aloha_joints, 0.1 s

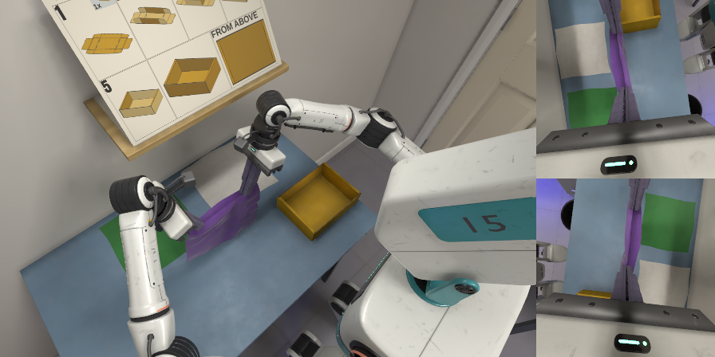R joints 95 10 -66 70 -86 96 -21, 516 39 228, 2 34 -94, 99 -10 -1, 2. L joints 94 37 -66 72 -77 106 -55, 532 193 231, -3 -34 -94, -99 10 0, 2. Torso joints 291. Base. Camera 183 332 969, 36 -41 -84, -73 -69 2
[1.642, 0.654, -1.148, 1.261, -1.349, 1.846, -0.964, 0.01, 1.651, 0.172, -1.159, 1.223, -1.497, 1.683, -0.375, 0.01, 0.291, 0.000, 0.000, 0.000]

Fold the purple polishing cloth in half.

[1.642, 0.654, -1.148, 1.261, -1.349, 1.846, -0.965, 0.00, 1.651, 0.172, -1.159, 1.222, -1.497, 1.683, -0.375, 0.01, 0.291, 0.000, 0.000, 0.000]
